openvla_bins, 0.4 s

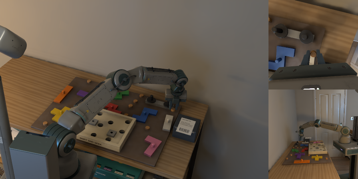R 214 96 2072, -6 68 73, 100 8 0, 22. Base. Camera 1363, 6 -80 -59

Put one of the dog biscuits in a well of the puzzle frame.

74 133 87 130 99 105 43 128 128 128
